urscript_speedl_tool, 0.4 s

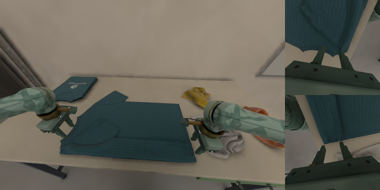R 234 433 177, -1 100 -1, 8 1 100, 46. L -367 431 246, 0 100 0, -8 0 -100, 46. Base. Head 7 40. Camera 1340, 0 64 77, 100 0 0

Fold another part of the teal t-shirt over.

speedl(in_tool([0.000, 0.114, -0.017, 0.00, 0.00, 0.00]), a=5) # right
rq_move(149) # right
speedl(in_tool([0.066, -0.170, -0.021, 0.00, 0.00, 0.00]), a=5) # left
rq_move(148) # left
set_base([0.000, 0.000, 0.000])
set_head([0.00, 0.00])
